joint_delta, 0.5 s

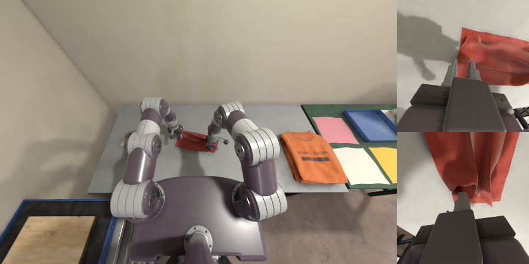R joints -15 48 47 69 -1 17 -63, 430 -92 833, -1 -1 -100, 98 -20 -1, 0. L joints -2 80 -6 81 16 26 -25, 521 147 830, -2 -12 -99, -22 -97 12, 27. Torso joints 824. Base. Head 0 57. Camera 14 0 1686, 54 0 -84, 0 -100 0

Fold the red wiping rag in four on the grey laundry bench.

R500532497477499492500500 L499527503476504493496497 B500500500
